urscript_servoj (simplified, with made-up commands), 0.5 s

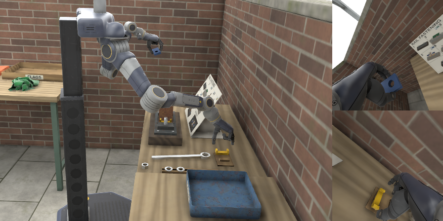R joints 52 56 -92 65 33 -44 44, 607 -324 75, 0 0 -100, 98 -22 0, 53, tips 15 0 124, 15 94 126, 6 43 74, -10 40 66, -22 39 59. L joints 78 38 -31 122 45 -91 -19, 423 439 387, 34 23 -91, -94 4 -34, 38, tips 16 -19 124, 24 -72 126, 6 -72 125, -10 -43 56, -22 -42 51. Torso joints 681. Base. Camera -83 -1739 820, 25 90 -36, 97 -25 5
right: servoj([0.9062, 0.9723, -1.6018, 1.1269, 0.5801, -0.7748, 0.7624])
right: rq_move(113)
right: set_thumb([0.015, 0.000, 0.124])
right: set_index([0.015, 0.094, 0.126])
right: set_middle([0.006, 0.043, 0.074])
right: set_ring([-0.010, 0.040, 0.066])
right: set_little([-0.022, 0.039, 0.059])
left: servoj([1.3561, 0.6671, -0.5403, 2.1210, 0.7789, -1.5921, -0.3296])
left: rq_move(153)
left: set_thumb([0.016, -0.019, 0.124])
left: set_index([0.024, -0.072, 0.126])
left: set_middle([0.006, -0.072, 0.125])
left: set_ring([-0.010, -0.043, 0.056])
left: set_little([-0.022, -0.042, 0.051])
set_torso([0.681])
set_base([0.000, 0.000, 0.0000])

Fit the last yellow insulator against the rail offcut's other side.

right: servoj([0.8889, 0.9427, -1.6013, 1.0794, 0.5572, -0.7357, 0.7640])
right: rq_move(112)
right: set_thumb([0.015, -0.001, 0.124])
right: set_little([-0.021, 0.039, 0.059])
left: servoj([1.3557, 0.6700, -0.5396, 2.1224, 0.7798, -1.5943, -0.3274])
left: rq_move(193)
left: set_thumb([0.019, -0.060, 0.109])
left: set_index([0.022, -0.051, 0.119])
left: set_middle([0.006, -0.051, 0.117])
left: set_little([-0.021, -0.041, 0.052])
